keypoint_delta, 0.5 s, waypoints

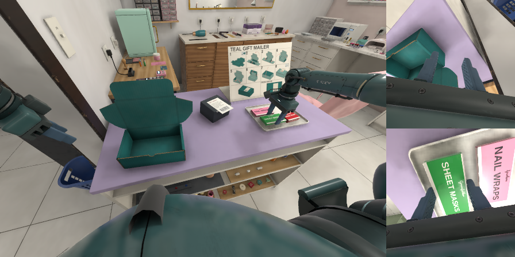R 400 424 486, 0 100 0, -23 0 97, 56. L -359 270 239, 10 96 28, -82 -8 57, 44. Base. Head -14 46. Camera 458, 0 72 70, 100 0 0

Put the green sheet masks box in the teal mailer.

R454436477506501514493500490 L500500499499500501499500501 B500500500
